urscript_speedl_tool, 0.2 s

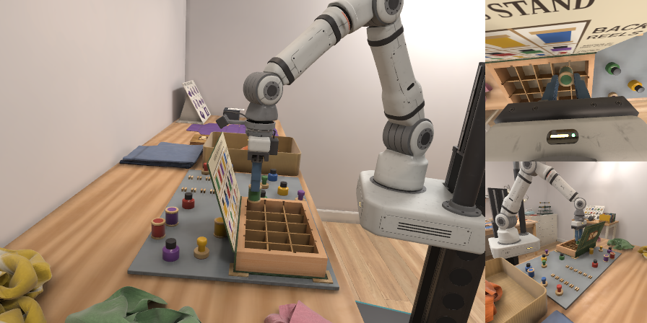R 49 279 754, 0 100 0, 3 0 100, 30. Camera 402, 2 29 96, 100 -7 0

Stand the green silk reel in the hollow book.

speedl(in_tool([-0.008, -0.233, 0.002, 0.00, 0.00, 0.00]), a=5)
rq_move(254)
